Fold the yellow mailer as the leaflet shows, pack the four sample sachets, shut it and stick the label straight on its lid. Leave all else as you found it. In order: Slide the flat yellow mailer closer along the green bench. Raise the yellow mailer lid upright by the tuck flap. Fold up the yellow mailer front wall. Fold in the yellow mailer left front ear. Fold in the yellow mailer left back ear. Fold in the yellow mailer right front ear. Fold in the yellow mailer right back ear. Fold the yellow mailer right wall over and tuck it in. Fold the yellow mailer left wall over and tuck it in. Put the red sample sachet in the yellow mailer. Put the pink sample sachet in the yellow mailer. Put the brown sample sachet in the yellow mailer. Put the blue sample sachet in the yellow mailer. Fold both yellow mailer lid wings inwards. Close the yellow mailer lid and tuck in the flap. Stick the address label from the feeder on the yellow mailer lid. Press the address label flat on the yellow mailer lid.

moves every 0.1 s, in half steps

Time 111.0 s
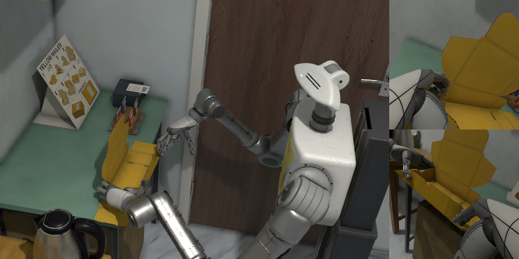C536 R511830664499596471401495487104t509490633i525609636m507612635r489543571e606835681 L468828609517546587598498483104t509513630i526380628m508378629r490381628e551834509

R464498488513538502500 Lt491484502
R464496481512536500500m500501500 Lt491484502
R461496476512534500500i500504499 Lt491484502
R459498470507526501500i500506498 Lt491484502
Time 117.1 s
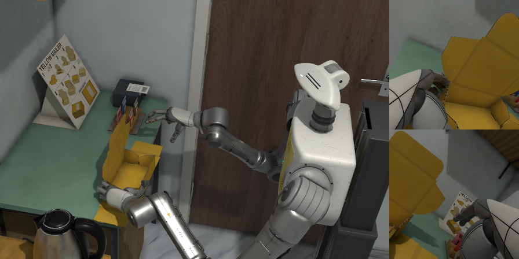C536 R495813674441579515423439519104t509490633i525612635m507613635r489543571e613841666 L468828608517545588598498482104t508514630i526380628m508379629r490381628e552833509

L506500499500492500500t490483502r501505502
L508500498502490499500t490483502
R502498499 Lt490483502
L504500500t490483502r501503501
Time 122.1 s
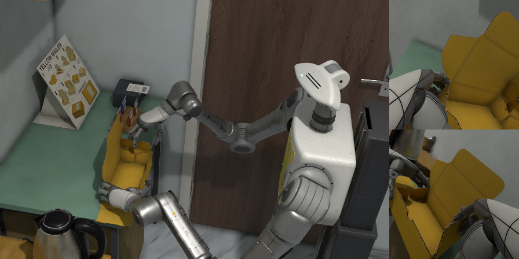C536 R482813654485599496408484464066t512509634i528595635m501589634r489543571e576822685 L468828608511546588599498489104t509509631i527376627m509375629r488381627e556836512

Ri497498500 Lt500466502r502503501
R500500496i496497500m507507502 Lt500466502i496514504m498515503
Rm507507501 Lt500466502i497514504
Ri496496500m508507501 Lt500466502r502503501
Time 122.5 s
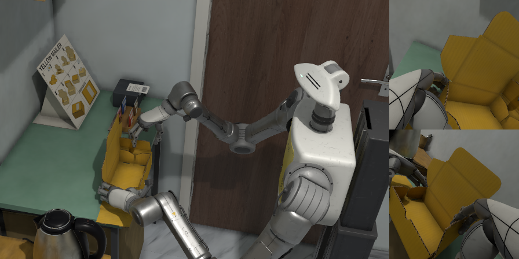C536 R482812654484599497407484467067t512509634i527595635m503590635r489543571e576823684 L468828608511547588599498489104t509509631i526376627m508376629r488382627e556836512

Ri496496500 Lt500466502m499515503
R500506488497492499500i495495500m509508501 L502506504t500466502
R502510483495486496500m509508500 L503514505504502500500t500466502r502504502
R501512481496474493500m510509500 L503516505t500466502i497513504
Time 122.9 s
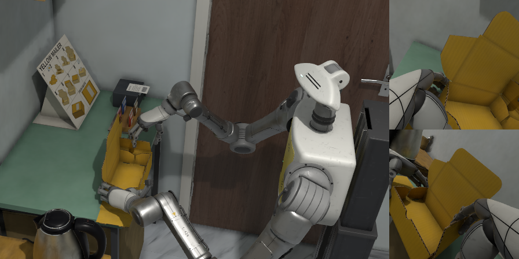C536 R482812654484599496407484466067t512509634i527595635m503590635r489543571e576823684 L468828608511547588599498489104t509510631i526377627m508376629r488382627e556836512

R498512480498464492500i494494500m512510501 Lt500466502
R498514480499456494500i494493500 L504514507t500466502i498516505m498515503r501503501
R500514479498454492500m515513502 Lt500466502
R499516482500452491500i493490500m516515502 Lt500466502
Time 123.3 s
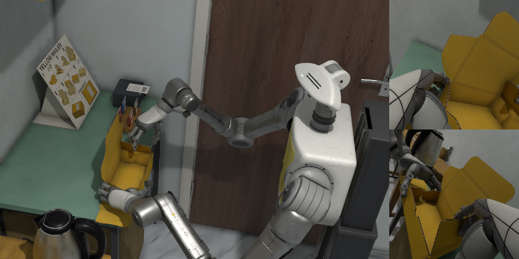C536 R481813652488599495418487444066t512509634i528599635m502584633r489543572e574818689 L468828608512546588599498488104t509510631i527377627m509376629r489382627e555836511

R498518485500452491500i493487500m517518502 Lt500466502r500502501
R496518484500452491500i492485501m518521503e471476505 Lt500466502
R496520489501454490500i493481501m518527504 Lt500466502
R494522489501454490500i493479501m518530504 Lt500466502
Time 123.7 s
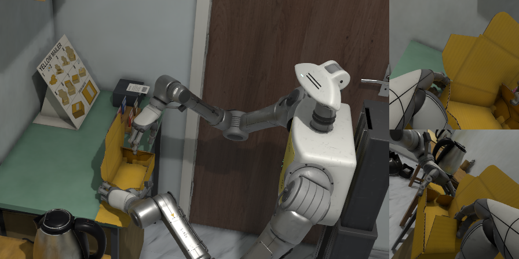C536 R480814651493600495437491423065t512509634i527604634m508577631r489543572e568812692 L468828608513546588599498486104t509510631i528377627m510376629r489382628e555835510

R495522491501456490500i493475500m517535503 Lt500466502r500503501
R498520496501468493500i495472500m514538503 Lt500466502
Ri495469499m512540502 Lt500466502
Ri496467499m510540501 Lt500466502
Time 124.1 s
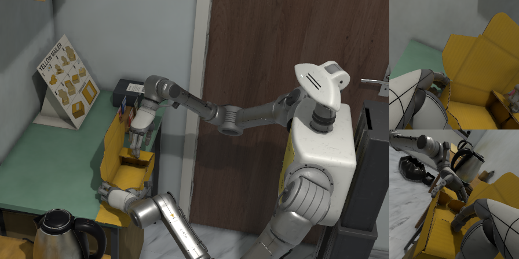C536 R479816650497600495455494411069t512509634i525589635m516599636r489543572e564808692 L468828608513545588599498486104t509510631i527377627m510376629r488382628e555835511

Ri499497500m498508499 Lt500466502
Ri504513501m487483501 Lt500466502
Ri504518501m488479501 Lt500466502
Ri503515500m493485500 Lt500466502
